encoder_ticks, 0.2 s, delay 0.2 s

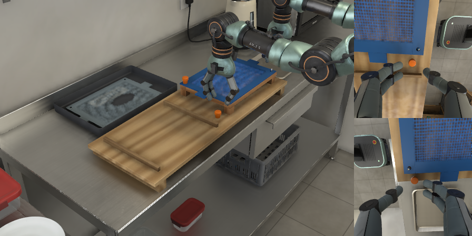R joints 46 -7 50 -5 -97 5, 633 -173 1018, 0 0 -100, 100 -1 0, 41, tips 0 -30 145, 12 29 147, -12 28 147. L joints 47 -6 48 -4 -95 4, 638 175 1017, 0 0 -100, -100 0 0, 41, tips 0 30 145, 12 -29 147, -12 -28 146. Torso joints 895. Base. Camera -14 1151 1715, 54 -64 -55, -77 -64 -1
2572,1971,2619,1996,948,2102,41,0,-30,145,12,29,147,-12,28,147,2583,1974,2598,1998,962,2094,41,0,30,145,12,-29,147,-12,-28,146,895,0,0,2048

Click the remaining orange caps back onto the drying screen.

2558,1969,2651,1993,933,2101,41,0,-30,145,12,29,147,-12,28,147,2568,1973,2631,1995,947,2093,41,0,30,145,12,-28,147,-12,-29,146,895,2,0,2048
